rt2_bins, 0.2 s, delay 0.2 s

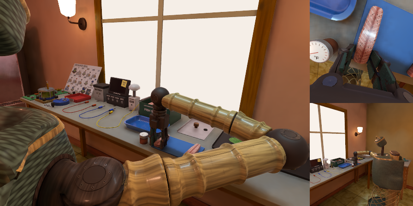R 552 -307 880, 1 0 -100, -41 -91 0, 45. Camera -241 -377 1335, 95 11 -31, 13 -99 3

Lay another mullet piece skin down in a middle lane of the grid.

0 128 128 128 128 130 128 177
